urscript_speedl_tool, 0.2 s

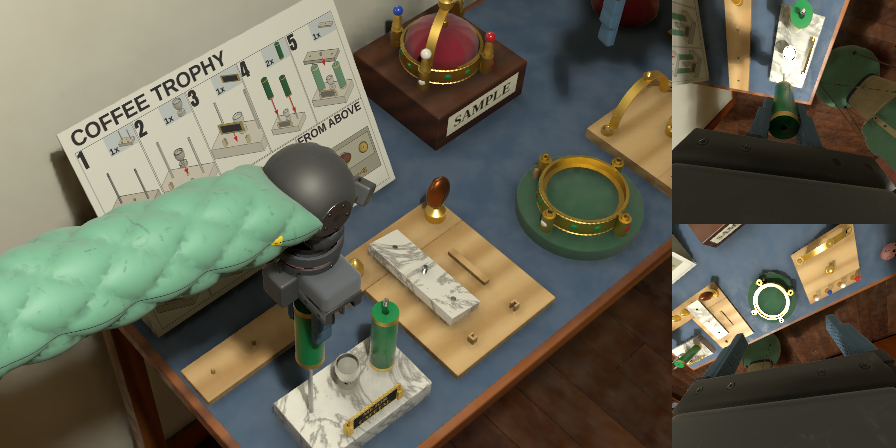R 386 839 997, 0 100 0, 90 0 44, 110. L -25 923 613, 0 100 0, 63 0 -78, 30. Camera 1935, 0 78 63, 100 0 0

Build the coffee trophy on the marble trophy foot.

speedl(in_tool([0.000, 0.000, 0.000, 0.00, 0.00, 0.00]), a=5) # right
rq_move(0) # right
speedl(in_tool([-0.001, 0.005, 0.063, 0.00, 0.00, 0.00]), a=5) # left
rq_move(255) # left
